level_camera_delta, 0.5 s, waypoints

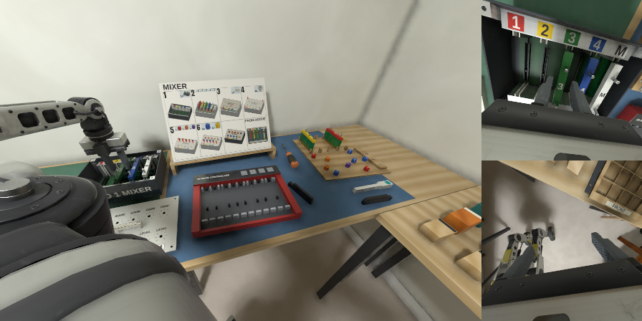R 475 210 -153, 0 100 0, 77 0 -64, 110. L -434 366 447, 0 100 0, 97 0 26, 34. Base. Head 40 37. Camera 458, 0 61 80, 100 0 0

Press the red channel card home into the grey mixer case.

R500500500 L592458469500485499503 B500500500 E498500
